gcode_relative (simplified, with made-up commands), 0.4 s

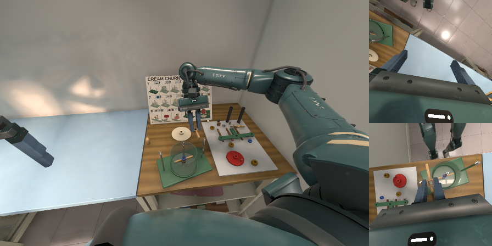R 413 -223 1074, -50 9 -86, 18 98 -1, 17. L 338 214 1201, 0 0 -100, 0 100 0, 110. Base. Camera 106 -35 1410, 69 -31 -66, -42 -91 0

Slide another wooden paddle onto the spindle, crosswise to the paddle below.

T1 G91 G1 X8.0 Y32.9 Z-21.0 A0.2 B-0.1 C5.5 S0.0
